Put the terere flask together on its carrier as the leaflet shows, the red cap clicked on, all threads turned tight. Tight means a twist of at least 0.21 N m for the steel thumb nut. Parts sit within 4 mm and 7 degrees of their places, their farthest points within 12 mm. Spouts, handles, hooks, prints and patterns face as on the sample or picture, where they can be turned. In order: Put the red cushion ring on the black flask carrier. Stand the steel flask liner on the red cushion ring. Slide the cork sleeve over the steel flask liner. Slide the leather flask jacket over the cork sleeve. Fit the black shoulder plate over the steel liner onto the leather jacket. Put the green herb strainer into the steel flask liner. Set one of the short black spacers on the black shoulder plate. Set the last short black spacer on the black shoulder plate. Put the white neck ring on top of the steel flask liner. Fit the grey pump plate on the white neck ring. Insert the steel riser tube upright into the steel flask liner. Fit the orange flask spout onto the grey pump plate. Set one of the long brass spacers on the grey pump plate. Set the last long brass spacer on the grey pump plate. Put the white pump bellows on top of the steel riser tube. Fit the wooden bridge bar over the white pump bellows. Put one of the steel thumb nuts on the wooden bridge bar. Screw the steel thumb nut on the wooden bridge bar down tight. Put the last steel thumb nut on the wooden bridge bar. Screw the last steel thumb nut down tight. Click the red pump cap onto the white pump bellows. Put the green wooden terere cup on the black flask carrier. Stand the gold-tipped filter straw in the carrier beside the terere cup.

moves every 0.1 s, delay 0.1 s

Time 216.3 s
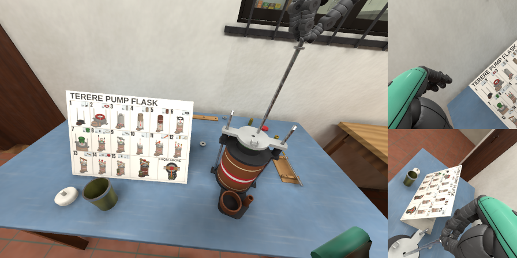C540 R549501319496600503401496516000t516540624i524553625m506554625r490542560l479540554e608524287 L386502278510594534472535410096t515512623i521394624m504394625r487393622l472396602e376538203 E481527

R500501500497500504500
R501501500497500504500
R501501500497500504500
R500502499497500504500
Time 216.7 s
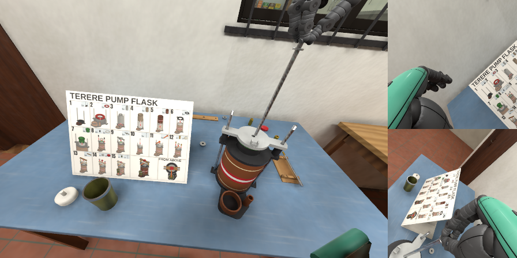C540 R549502319491600499402492516000t516540624i524553625m506554625r490542560l479540554e610525286 L386502278510594533472535410096t515512623i521394624m504394625r487393622l472396602e376538203 E481527

R500502500497501504500
R500501500497500503500
R500500500498500502500
hold
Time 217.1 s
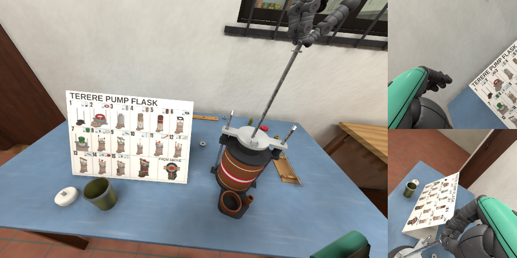C540 R549503319486599495402487517000t516540624i524553625m506554625r490542560l479540554e611526285 L386502278510594534472535410096t515512623i521394624m504394625r487393622l472396602e376538203 E481527

R500500499
hold
hold
hold
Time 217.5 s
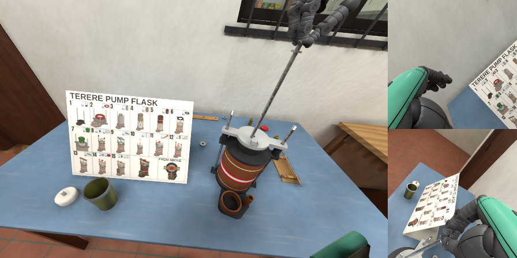C540 R549503319485599494402486517000t516540624i524553625m506554625r490542560l479540554e611527284 L386502278510594533472535410096t515512623i521394624m504394625r487393622l472396602e376538203 E481527

R500500500501500499500
R499500500502500498500
R499499499503500497500
R500499499503500497500
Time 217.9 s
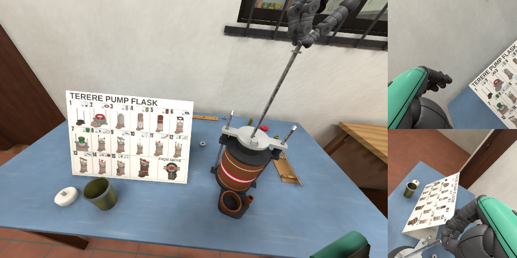C540 R549503319487599496402487517000t516540624i524553625m506554625r490542560l479540554e611526285 L386502278510594533472535410096t515512623i521394624m504394625r487393622l472396602e376538203 E481527

R500499499503500498500
R499500499503500498500
R499500499503500498500
R500500499502500498500
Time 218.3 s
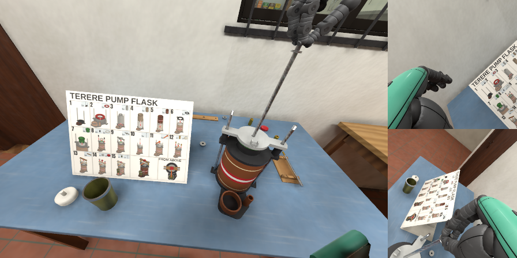C540 R549503319490600500402490517000t516540624i524553625m506554625r490542560l479540554e611526285 L386502278510594533472535410096t515512623i521394624m504394625r487393622l472396602e376538203 E481527

R500499499502500498500
R500499500501500499500
R500500500
hold
